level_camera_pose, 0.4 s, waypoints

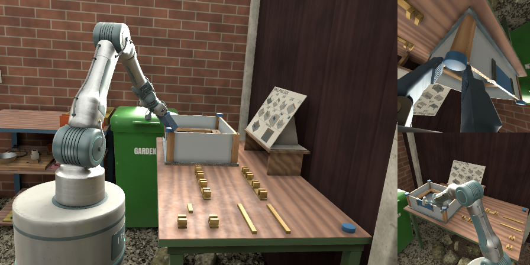R -123 360 1629, 51 76 39, -61 1 79, 42. Base. Camera 1312, 2 23 97, 100 -7 0
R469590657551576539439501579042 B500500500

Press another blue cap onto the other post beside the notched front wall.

R469590657550577539440500580061
